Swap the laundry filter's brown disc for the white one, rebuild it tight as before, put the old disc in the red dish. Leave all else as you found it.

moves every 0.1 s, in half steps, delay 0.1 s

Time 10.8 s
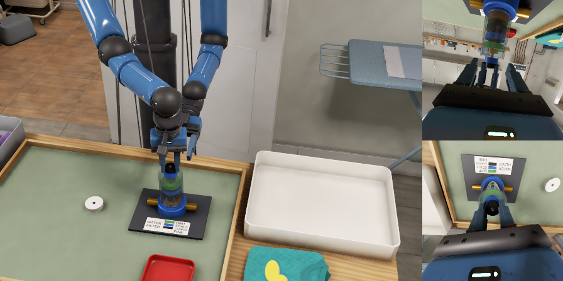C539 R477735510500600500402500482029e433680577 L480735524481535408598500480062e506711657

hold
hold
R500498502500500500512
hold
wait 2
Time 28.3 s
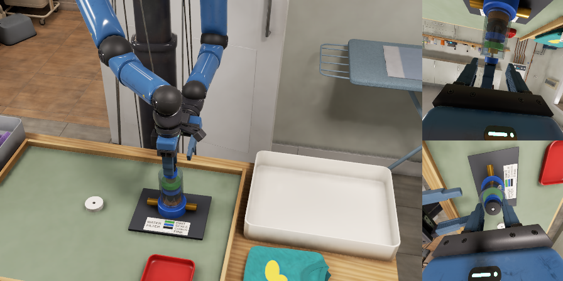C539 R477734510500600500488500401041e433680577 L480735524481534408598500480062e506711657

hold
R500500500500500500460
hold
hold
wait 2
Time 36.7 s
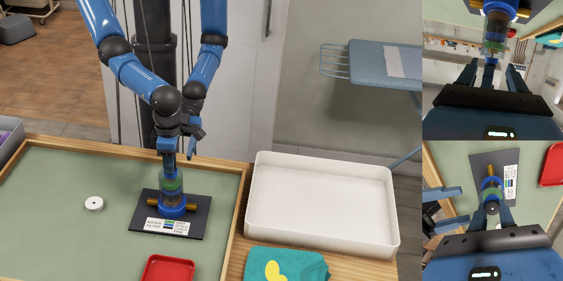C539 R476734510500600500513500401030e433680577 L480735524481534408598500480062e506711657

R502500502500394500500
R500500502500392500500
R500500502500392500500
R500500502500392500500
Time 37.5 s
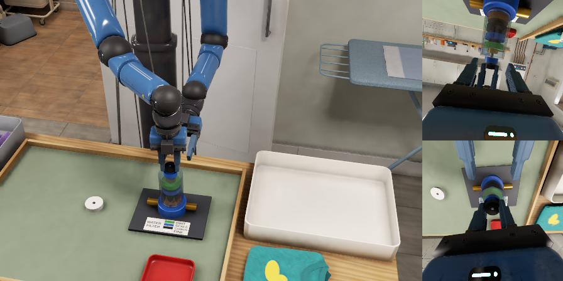C539 R477734510500600500598500520030e433680577 L480735524481534408598500480062e506711657

R500500502500394500500
R500500502500394502500
R500500502500394502500
R500500502500394500500
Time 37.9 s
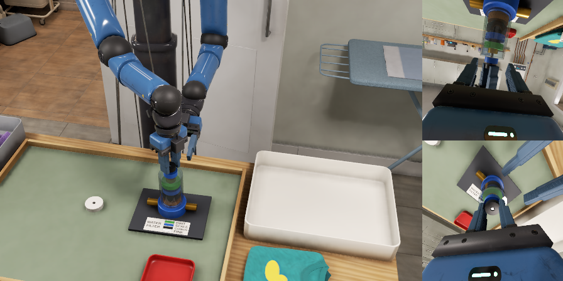C539 R477734510500600500553500585030e433680577 L480735524481534408598500480062e506711657

R500500502500392500500
R500500502500392500500
R500500502500392500500
R500498502500394500500
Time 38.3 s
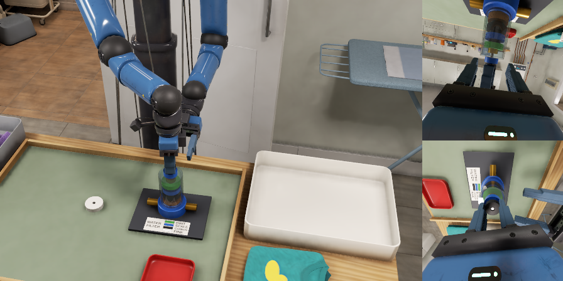C539 R477734510500600500473500596030e433680577 L480735524481534408598500480062e506711657

R500498502500394500500
R500498502500392500500
R500496502500392500500
R500496502500394500500
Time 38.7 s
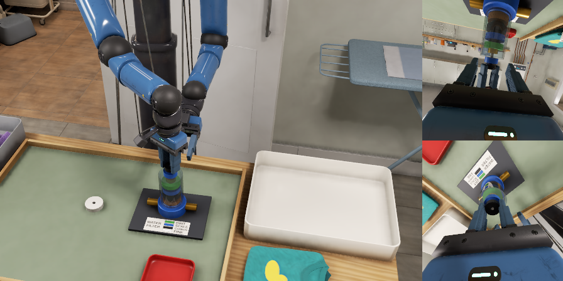C539 R477734510500600500411500546030e433680577 L480735524481535408598500480062e506711657

R500494502500394500500
R500496500500400500500
R500498500500438500500
hold
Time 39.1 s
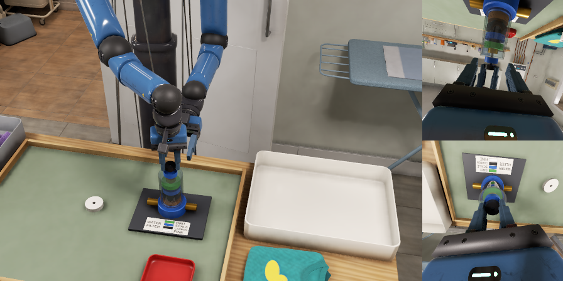C539 R477733510500600500404500474029e433680577 L480735524481534408598500480062e506711657

hold
R500500500500500500500
hold
R500496500
R500482500
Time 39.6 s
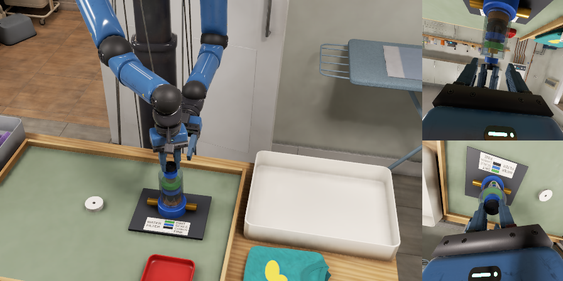C539 R477733510500600500405500470029e433680577 L480735524481534408598500480062e506711657

R498468502500506500500
R490460508500528500500
R480462518500550500500
R464474532500562500500
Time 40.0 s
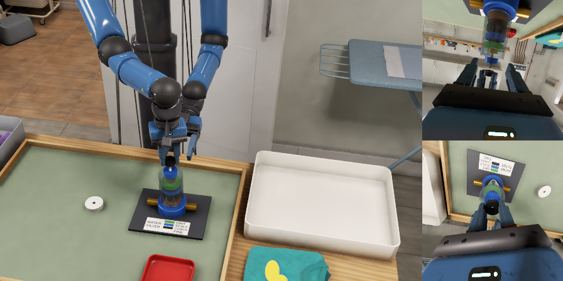C539 R475726511500600500401500485029e432682578 L480735524481534408598500480062e506711657

R449486541498566500500
R443492547492568492500
R441496549482570484500
R435500553482574482500 L498500494
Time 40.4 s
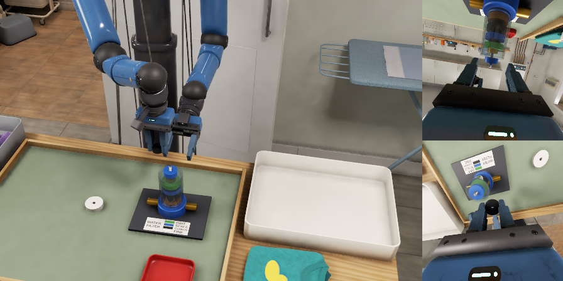C539 R464723520504600494406506535029e422696590 L480735524481534408598500480062e506711657

R427506561488584480500 L494500478
R425516563494592480500 L491500458
R425528559502594482500 L487500440
R433542551512594486500 L487500438
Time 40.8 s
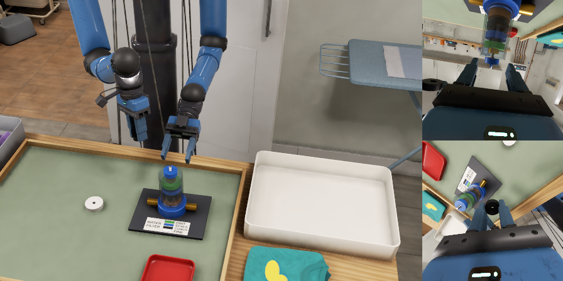C539 R449725534510598480449522583029e409708609 L478735518481534408598500480062e504713648

R447558541520598492500 L491500450
R464574530526600498500 L494500468
R480588518530598504500 L498498486
R492596510526596504500 L500498496
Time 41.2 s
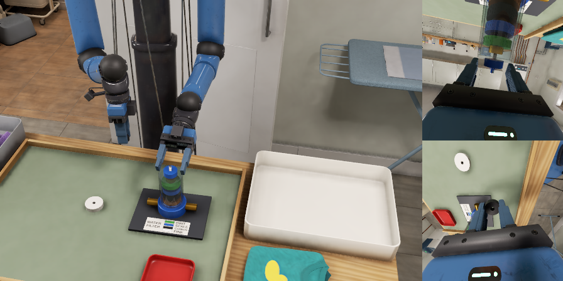C539 R438739542503600492521508597029e405710614 L476736508481535408598500480062e503713640

R498598504512594502500
R500596500502590500500
R498596500498584500500
R498588502498564500500
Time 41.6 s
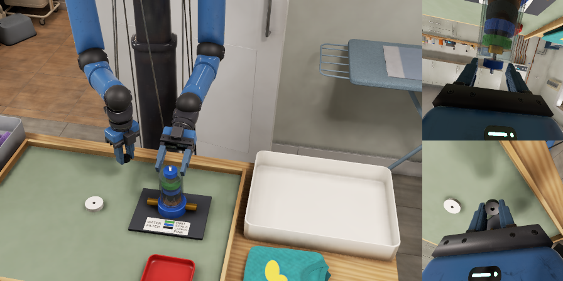C539 R438761543499600500579500561029e404710615 L476735508481535408598500480062e503713640

R500574502498532498500
R500554500
R500534500
R500516500500500500500
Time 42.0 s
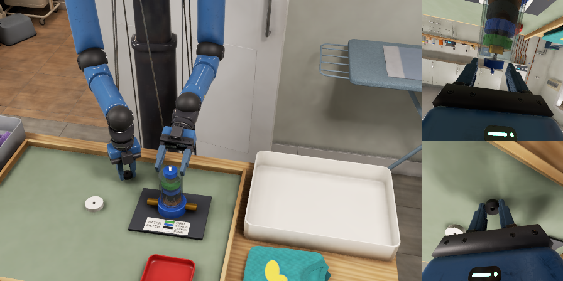C539 R438776543500600500591500542029e404710615 L476735508481534408598500480062e503713640

R500506500
hold
hold
hold
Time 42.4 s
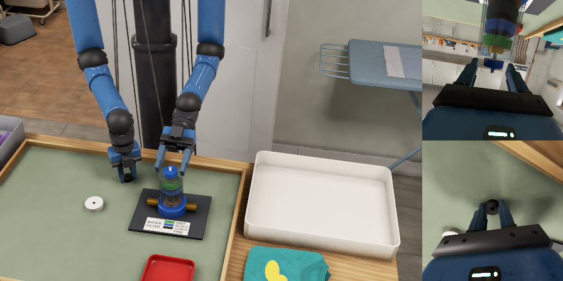C539 R438777543500600500591500542029e404710615 L476735508481534408598500480062e503713640

hold
hold
L502500500
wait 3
R500502500500500500517 L500500498500500500460
L500500498500500500460
L500500500500500500460
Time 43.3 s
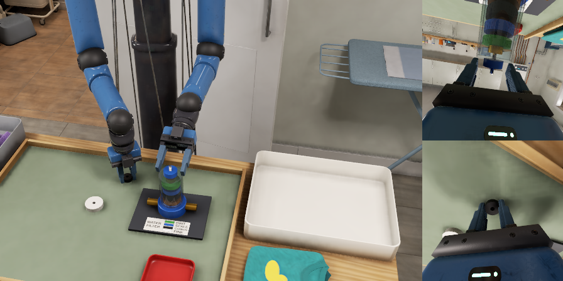C539 R438777543500600500591500542029e404710615 L476735508481534408598500480062e503713640

L500500500
hold
L500500500500500500460
L500500500500500500490
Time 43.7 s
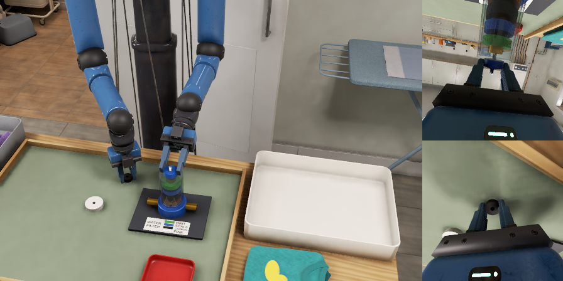C539 R438777543500600500591500542036e404710615 L476735508481534408598500480039e503713640

L500500500500500500490
L500500500500500500490
hold
L500492500
L500478500
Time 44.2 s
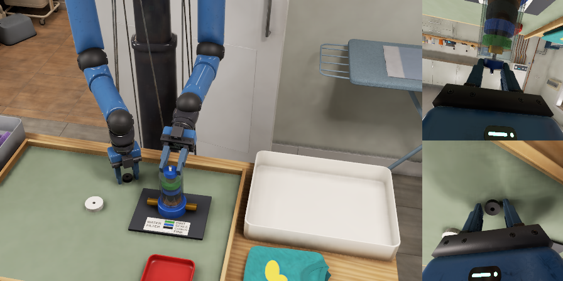C539 R438778543500600500591500542046e404710615 L476735508481534408598500480039e503713640

L500464500
L500454500
L500442500
L498428500
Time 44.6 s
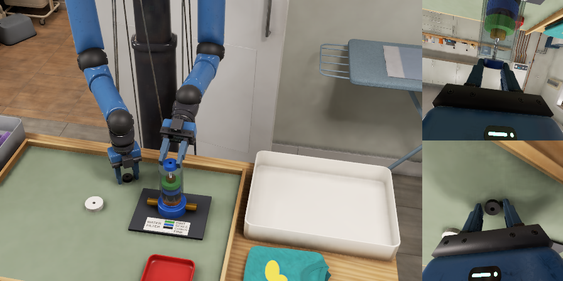C539 R438778543500600500591500542046e404710615 L476725508481535408598500480039e503713640

R500490500 L498416500
R500474500 L500412500
R500452500500512500500 L504414502498496500500
R500428500500538500500 L512418506498490500500
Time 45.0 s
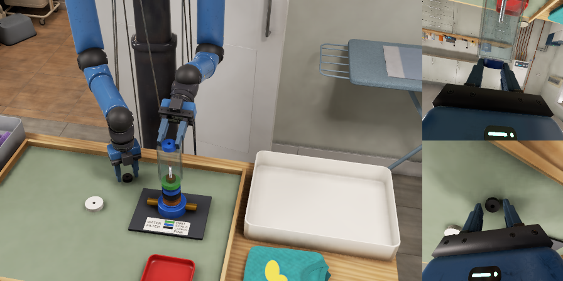C539 R438772543500600500592500538046e404710615 L476706508482534408598500481039e502713636

R502408500500562500500 L526430516500484500500
R502398500500578500500 L546448531500480500500
R508394496498590498500 L563470543500480500500
R518396486492598494500 L577490553498482500500
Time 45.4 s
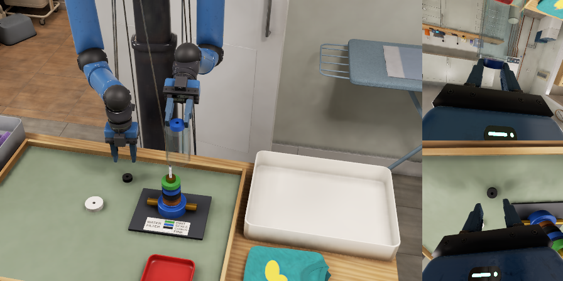C539 R438750542501600499598499483046e405710614 L486695514495535406600500494039e502713638

R530402476488604490500 L583504557498482500500
R544418467488606484500 L585514559500478500500
R557436453492606484500 L583530557500476500500
R569456441502604488500 L575550549500474500500
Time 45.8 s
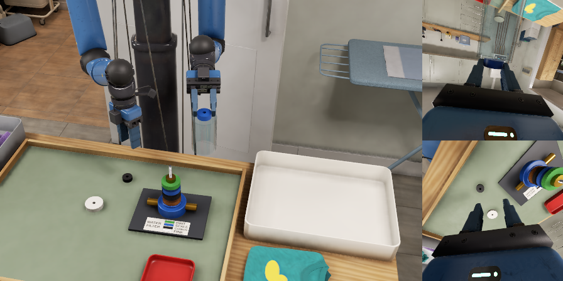C539 R448732535505599488555487418046e410707606 L504698527509534406600500510039e503712654

R575472435512598492500 L560570539500474500500
R575488435518588500500 L540582524500478500500
R575498437520580506500 L526588514500480500500
R573502439512574504500 L514594508500480500500
